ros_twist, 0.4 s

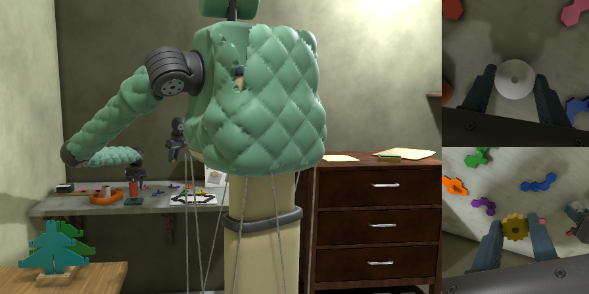R 768 -87 204, 30 7 -95, -30 95 -3, 30. L 874 96 44, 30 -6 -95, -18 -98 0, 46. Base. Camera -979 719 553, 83 -54 -15, -54 -84 0

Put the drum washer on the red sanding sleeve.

right_twist: {linear: {x: 0.000, y: 0.000, z: 0.000}, angular: {x: 0.00, y: 0.00, z: 0.00}}
right_gripper: {position: 0.022}
left_twist: {linear: {x: -0.022, y: 0.009, z: 0.226}, angular: {x: 0.00, y: 0.00, z: 0.00}}
left_gripper: {position: 0.036}
cmd_vel: {linear: {x: 0.000, y: 0.000}, angular: {z: 0.000}}
